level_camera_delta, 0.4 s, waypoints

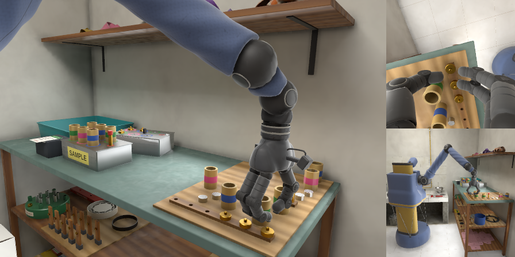R 177 304 571, 1 100 0, -83 0 -55, 28, tips 0 -26 159, 15 24 160, -15 24 160. Base. Camera 372, 0 19 98, 100 -2 0

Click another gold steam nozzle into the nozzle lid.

R500538500500500500501t500500500i500500500m500500500 B500500500
